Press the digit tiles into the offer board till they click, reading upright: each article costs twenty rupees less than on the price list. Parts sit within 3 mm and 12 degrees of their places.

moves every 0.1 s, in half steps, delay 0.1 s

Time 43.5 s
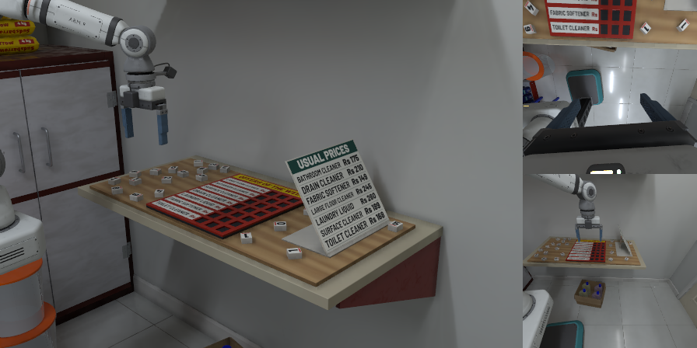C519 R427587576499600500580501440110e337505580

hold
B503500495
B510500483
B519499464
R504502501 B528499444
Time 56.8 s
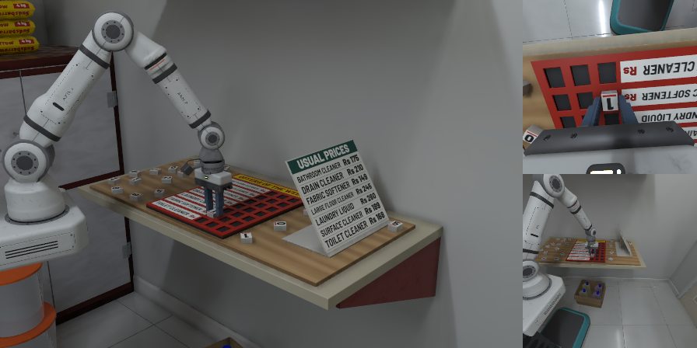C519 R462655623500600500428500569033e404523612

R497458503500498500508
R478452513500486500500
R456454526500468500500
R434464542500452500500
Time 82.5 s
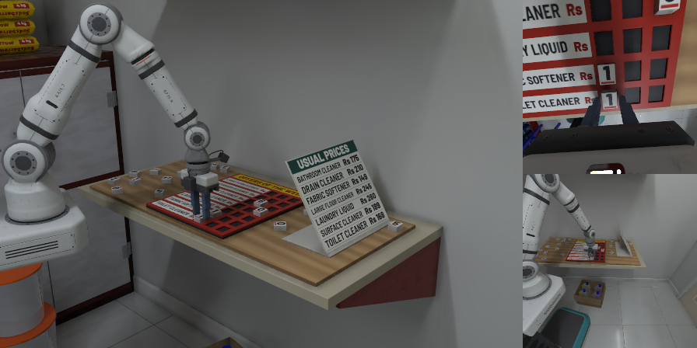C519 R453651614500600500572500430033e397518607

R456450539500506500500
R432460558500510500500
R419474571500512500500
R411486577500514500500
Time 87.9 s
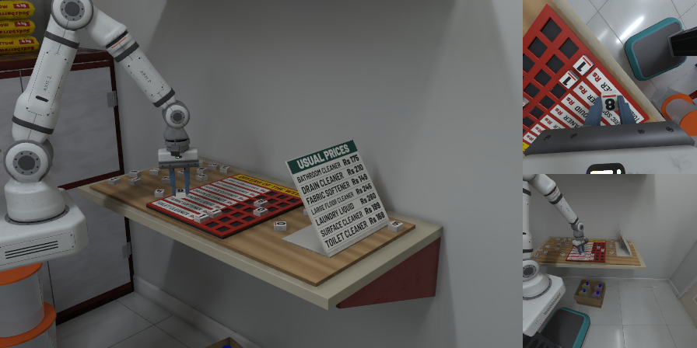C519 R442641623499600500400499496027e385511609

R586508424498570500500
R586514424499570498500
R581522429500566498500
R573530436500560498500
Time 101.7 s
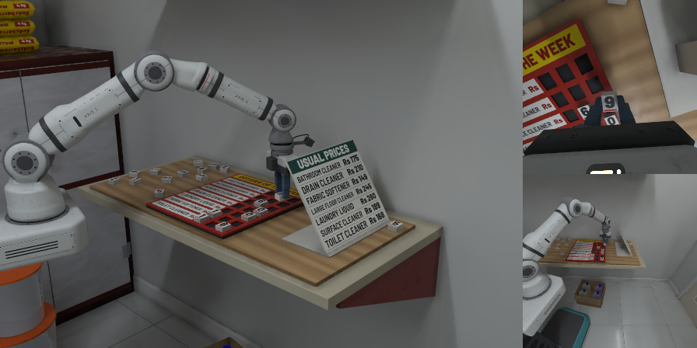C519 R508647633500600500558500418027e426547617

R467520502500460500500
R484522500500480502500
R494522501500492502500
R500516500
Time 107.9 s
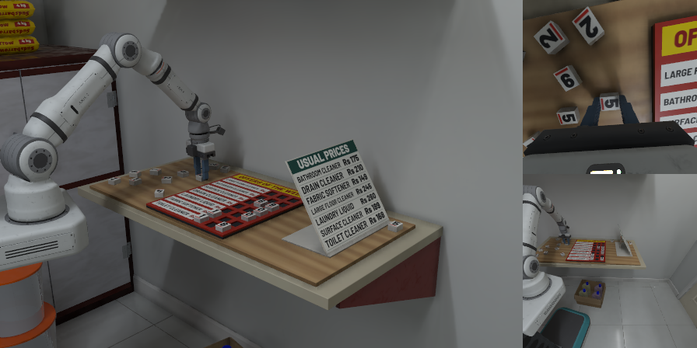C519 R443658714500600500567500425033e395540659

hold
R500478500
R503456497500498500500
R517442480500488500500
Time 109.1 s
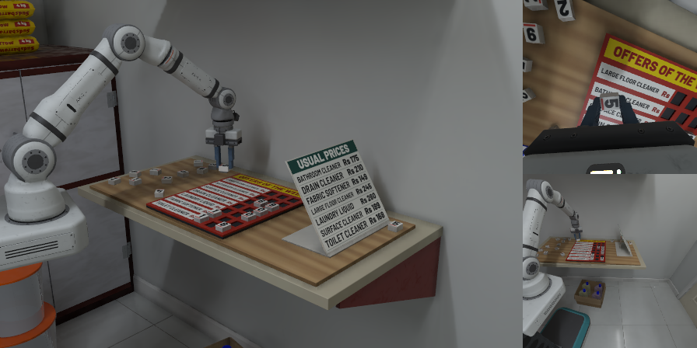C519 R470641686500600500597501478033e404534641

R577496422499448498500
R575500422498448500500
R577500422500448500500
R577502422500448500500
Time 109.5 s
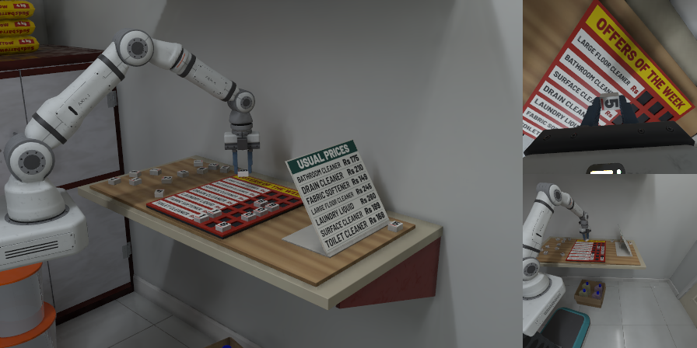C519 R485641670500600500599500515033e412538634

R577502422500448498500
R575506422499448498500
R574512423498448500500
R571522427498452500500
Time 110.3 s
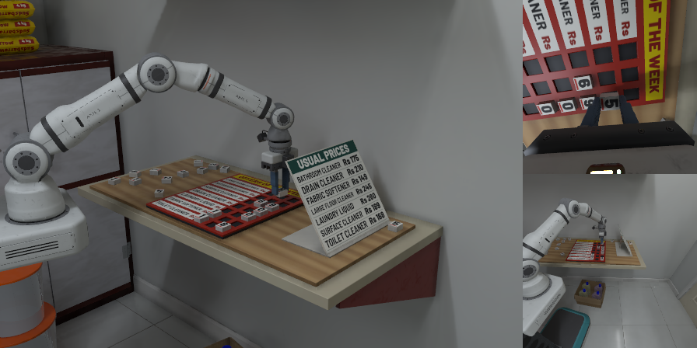C519 R512648643500600500571500570033e429553622

R505522495
R500516500
R500508502500500500500
R498502500
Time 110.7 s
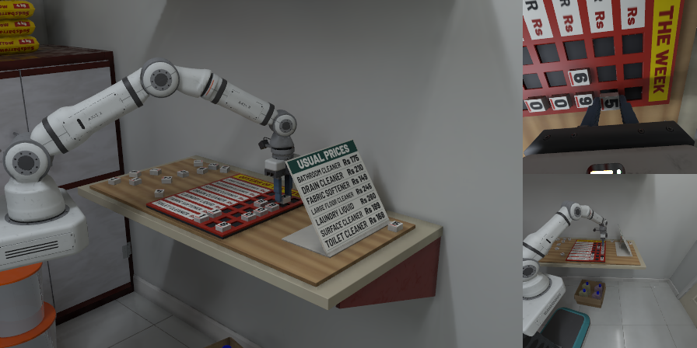C519 R513652642500600500570500571033e430555622

hold
hold
hold
R500506502500498500500
R498514501
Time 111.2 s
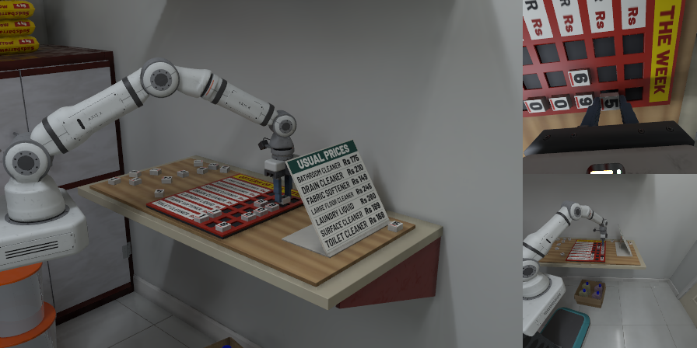C519 R512652642500600500570500572033e430555622

R498526501
R498532500
R500536500
R500540500
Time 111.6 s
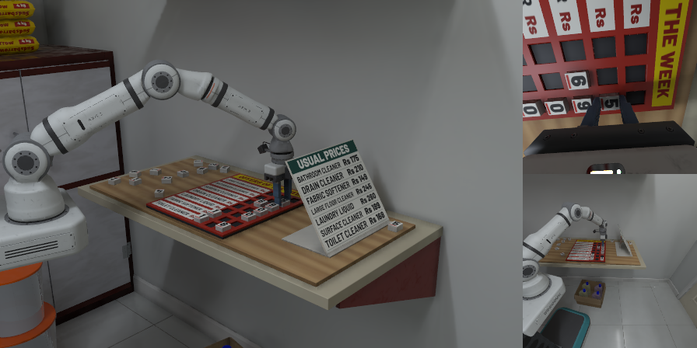C519 R512655642500600500570500572033e431557622

R500520500
R500500500
R500494500
hold
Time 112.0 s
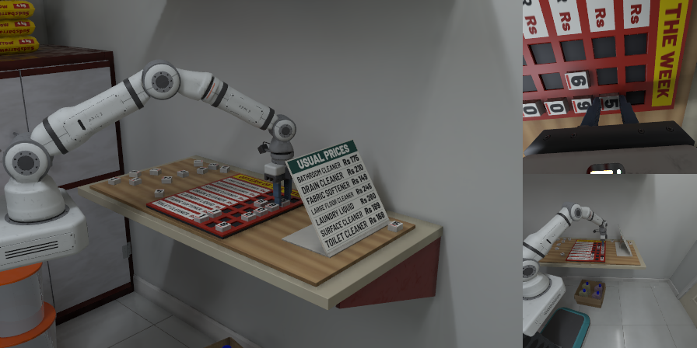C519 R512655642500600500569500572033e430556622

hold
R500496500500500500510
R500496500500500500506
hold
hold
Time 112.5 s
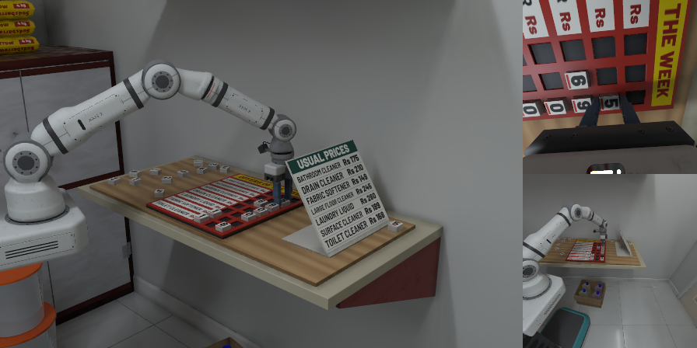C519 R512655643500600500569499572039e430556622

R498498500
R498494500
R498476500
R497460503500504500508
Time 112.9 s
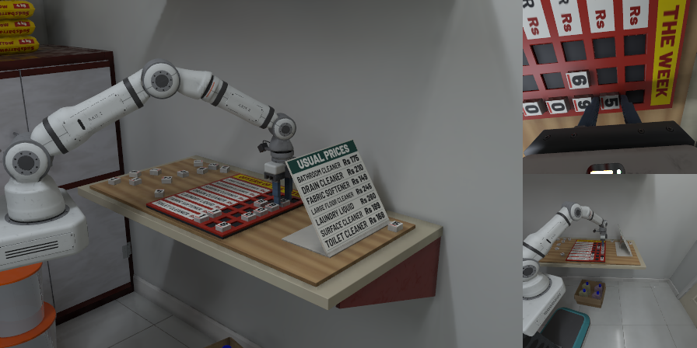C519 R512653642500600500569500572039e430555622

R482450522500520500500
R464452545500540500500
R444462569500562500500
R434474585500576500500
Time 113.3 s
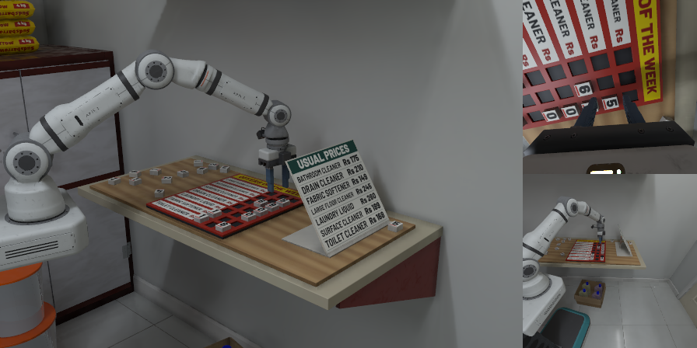C519 R506644651501600500586499552047e424547625

R428486594502582500500
R428492594502584500500
R426496591501584502500
R426498593501584502500
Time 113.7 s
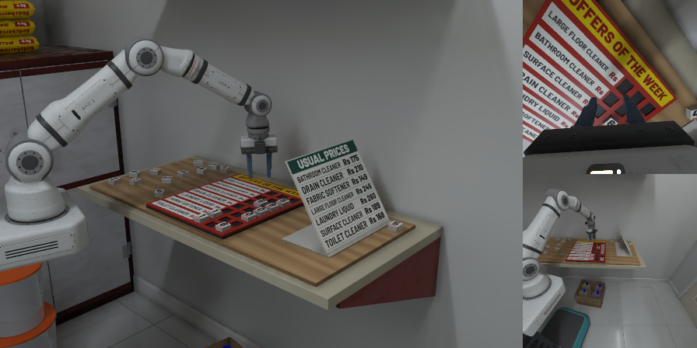C519 R491641670500600500600500495047e415541634

R428498594502584500500
R428498594500584500500
R428500592500584500500
R428500594502582500500
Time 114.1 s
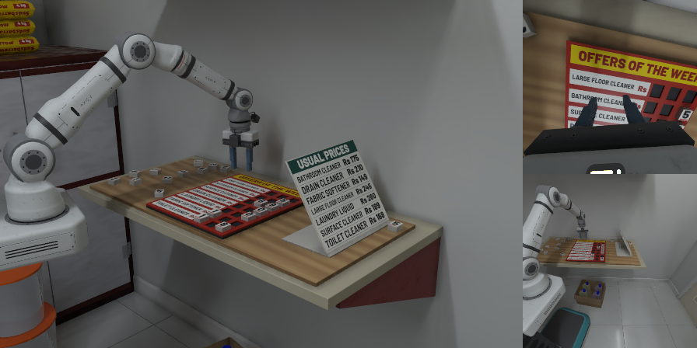C519 R476641689501600499580499440047e408539644

R428500594502582500500
R426500591502584500500
R428504592502584500500
R428504594502584500500
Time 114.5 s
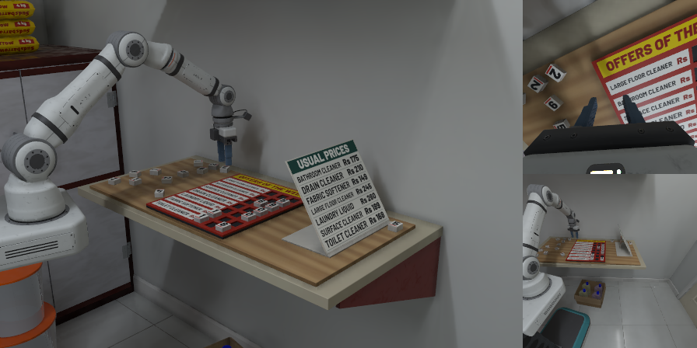C519 R462642708501600500533499406047e401539653

R428510594502584500500
R428518592502582500500
R435530581502574500500
R446538569501564502500
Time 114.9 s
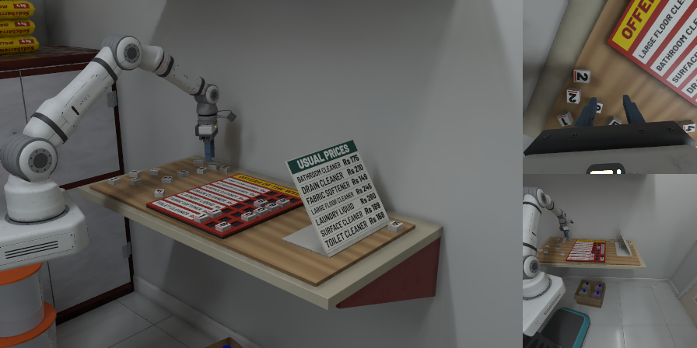C519 R447645727501600499477500403047e395544663

R464540547502546500500
R479532528502526500500
R489518512502512500500
R497510503
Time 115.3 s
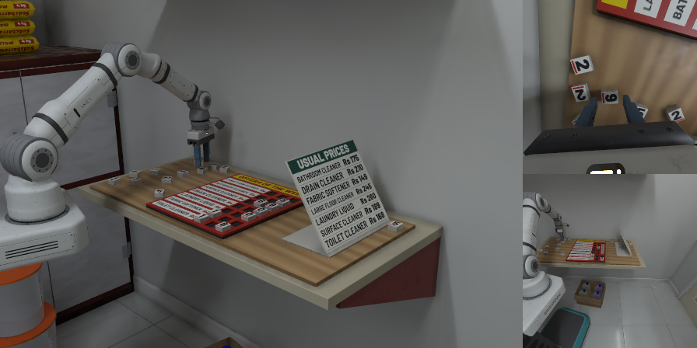C519 R442652734500600500455500410047e393548668

R500504500500500500500
hold
hold
hold
R500516498
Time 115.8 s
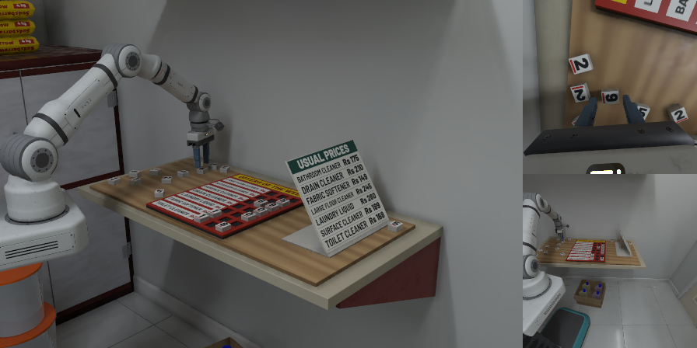C519 R442652734500600500455500411047e394549668

R501530496
R500528498
R502514500500500500477
R500506500
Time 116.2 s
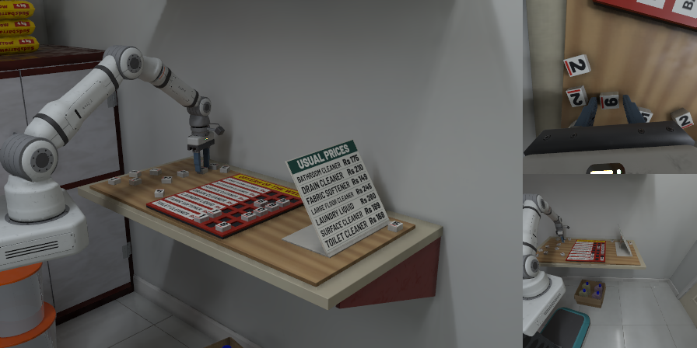C519 R442657734500600500455500410047e395551669

hold
R500502500
hold
hold
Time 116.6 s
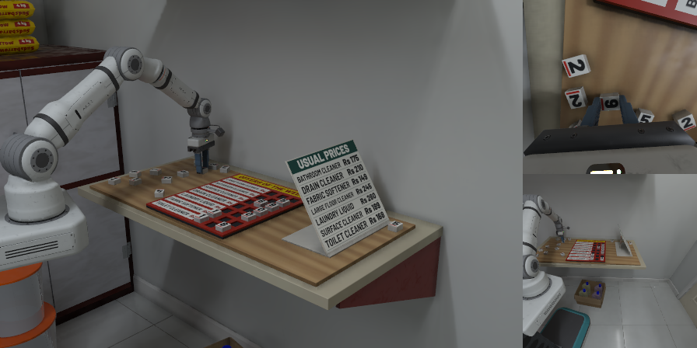C519 R442658734500600500455500410033e395551670

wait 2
R498480500
R501458494500496500500
R510442476500480500500
R523442450500462500500
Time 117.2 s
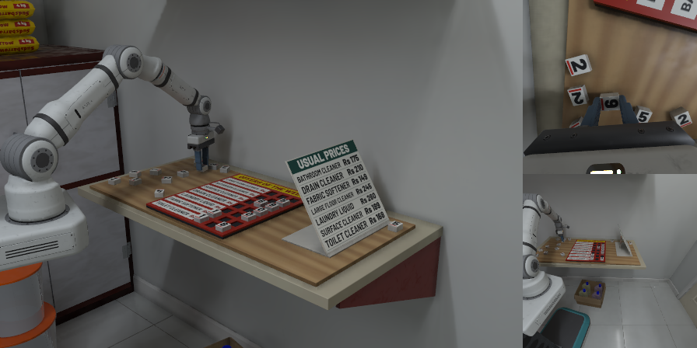C519 R442652733500600500458500409033e394547667

R535450426500442500500
R541462407498428500500
R545476400498420500500
R545484400498418500500
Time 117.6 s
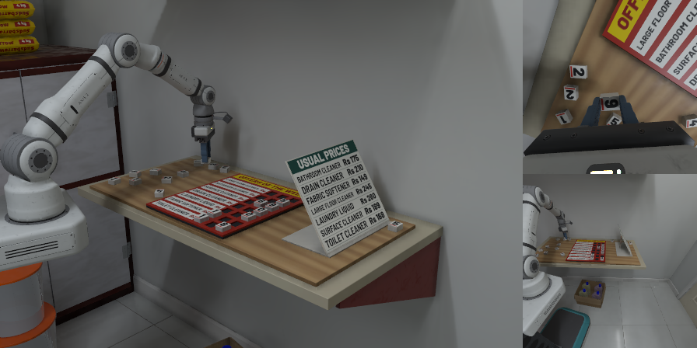C519 R449643717500600500500500400033e396537656

R545490400498418500500
R545492400498418500500
R545496400498420500500
R545498400498420500500
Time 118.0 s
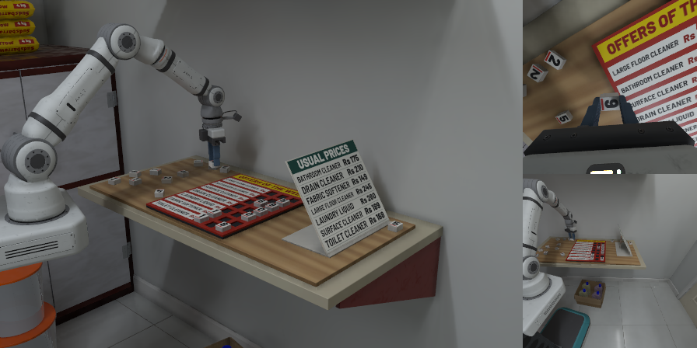C519 R459641697500600500555500416033e399532645

R545498402498418500500
R545498400498418500500
R545500400498418500500
R545500400498418500500
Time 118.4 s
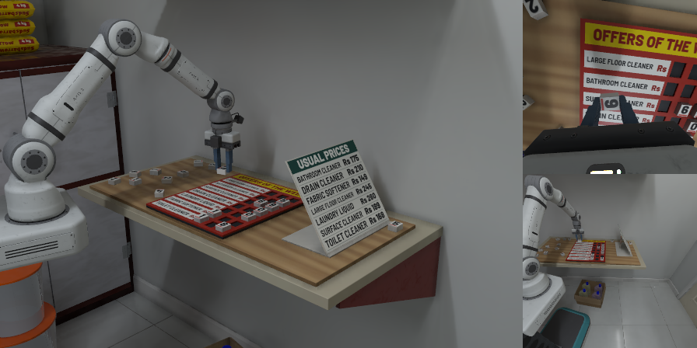C519 R468641676500600500591500459033e403529635

R545502402500418500500
R545504400500420500500
R545508400498420500500
R545512402498420500500
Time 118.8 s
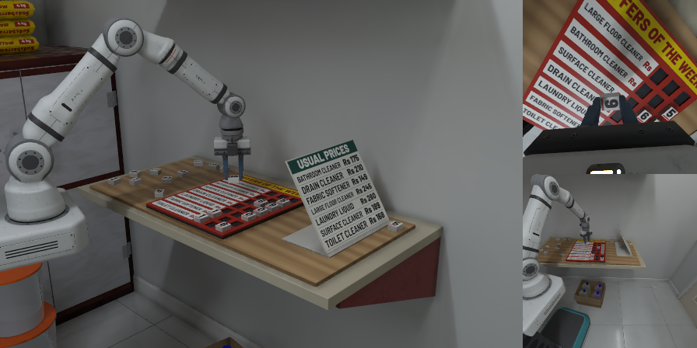C519 R477642655500600501599500516033e407529625

R541520407498422500500
R537528414498430500500
R531530433498446500500
R522528454500462500500
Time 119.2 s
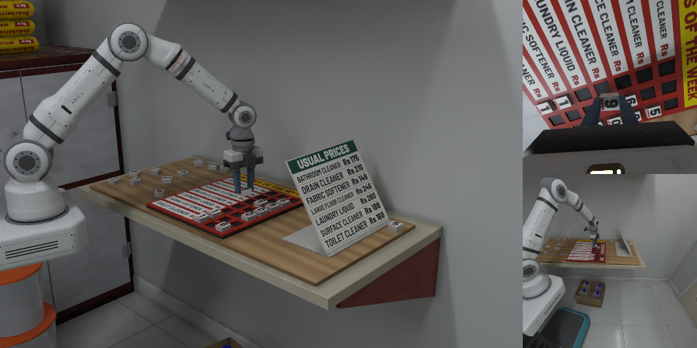C519 R485646637499600500578500563033e413532618

R512524476500480498500
R502522492500492498500
R498516500
R500508502
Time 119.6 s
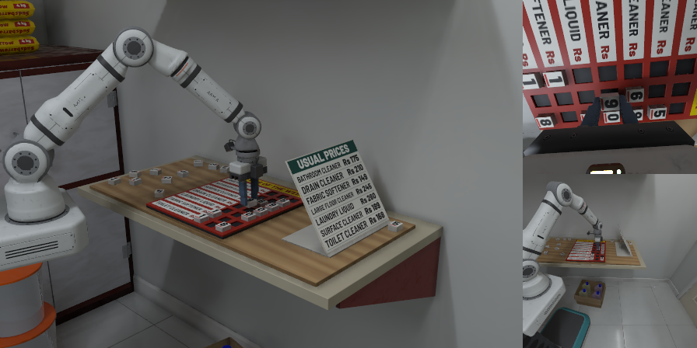C519 R487651632500600500569500572033e416535616

hold
R500500500
hold
hold
R500506502
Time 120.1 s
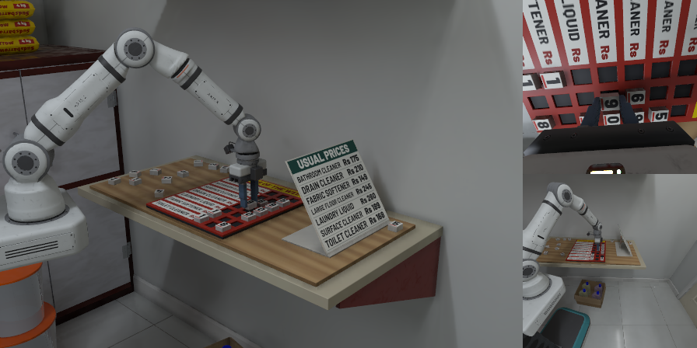C519 R487652632500600500569500572033e416535616

R500514502
R500524502
R500530500
R500530500
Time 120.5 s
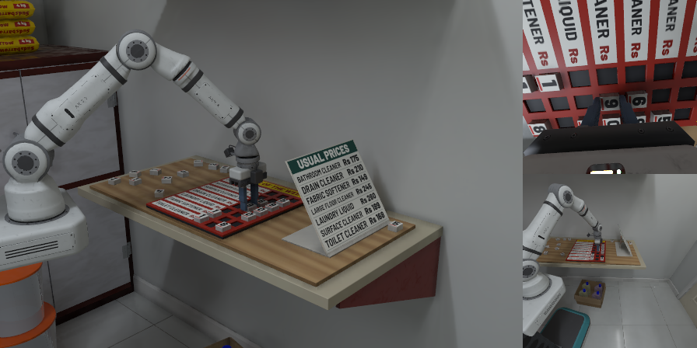C519 R487655633500600500569500572033e418536617

R500534500
R500518500
R500500500
R500496500
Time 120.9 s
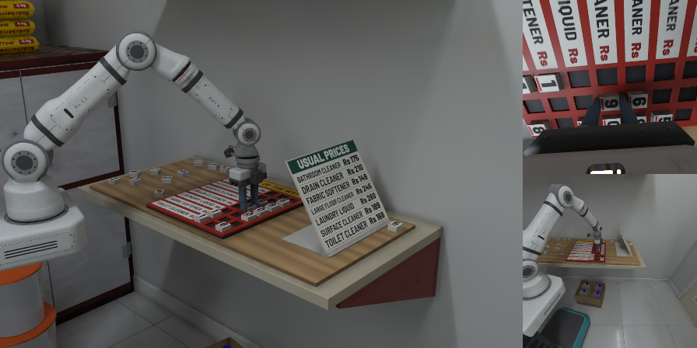C519 R487655633500600500569500572033e417536617

hold
hold
R500498500500500500510
R500498500500500500506
hold
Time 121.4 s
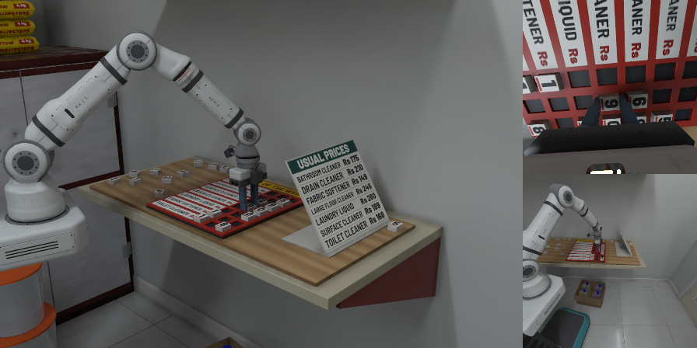C519 R487655633500600500569500572034e417536617

hold
R500498500
R500494500
R500476500
